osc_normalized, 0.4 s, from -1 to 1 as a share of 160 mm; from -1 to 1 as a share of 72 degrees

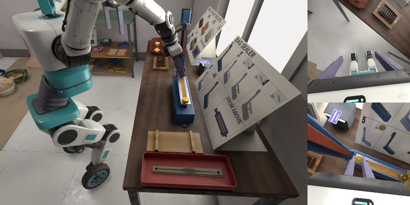R 444 -455 98, 33 -20 -92, -50 -86 0, 24. L 373 6 210, 0 0 -100, 0 -100 0, 128. Base. Camera -115 -870 504, 51 55 -66, 74 -67 1

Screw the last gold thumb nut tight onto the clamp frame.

[0.003, -0.008, 0.002, -0.001, -0.001, 0.244, 0.39, 0.000, 0.000, 0.000, 0.000, 0.000, 0.000, -1.00, 0.000, 0.000, 0.000]
